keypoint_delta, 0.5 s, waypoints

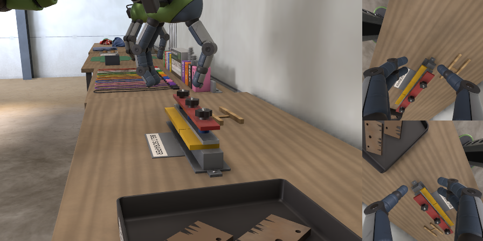R -11 89 620, 0 100 0, -94 0 33, 60, tips 0 -39 145, 12 38 146, -12 38 147. L -92 91 1080, 1 100 -1, 80 0 60, 59, tips 0 39 146, 12 -38 146, -12 -37 147. Base. Camera 280, 0 25 97, 100 1 0

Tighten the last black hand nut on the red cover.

R500500500504500498496500501t500500500i500500500m500500500 L494498511492499505505499503t500500500i500501500m500500500 B500500500
